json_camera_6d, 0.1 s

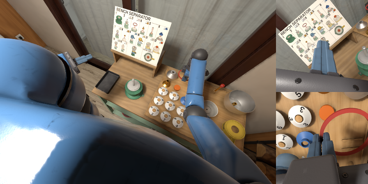R 331 -94 787, 1 44 90, 39 -83 40, 7. L -235 -166 527, 71 -51 49, 39 86 33, 0. Base. Camera 852, 0 -44 -90
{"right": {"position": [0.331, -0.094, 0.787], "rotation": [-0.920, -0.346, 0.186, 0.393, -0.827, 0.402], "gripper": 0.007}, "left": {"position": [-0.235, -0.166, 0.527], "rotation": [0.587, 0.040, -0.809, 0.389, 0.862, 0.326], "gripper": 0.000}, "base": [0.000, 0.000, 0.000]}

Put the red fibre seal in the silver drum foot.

{"right": {"position": [0.278, -0.099, 0.782], "rotation": [-0.930, -0.328, 0.168, 0.369, -0.834, 0.410], "gripper": 0.000}, "left": {"position": [-0.235, -0.166, 0.527], "rotation": [0.587, 0.040, -0.809, 0.390, 0.862, 0.325], "gripper": 0.000}, "base": [0.000, 0.000, 0.000]}
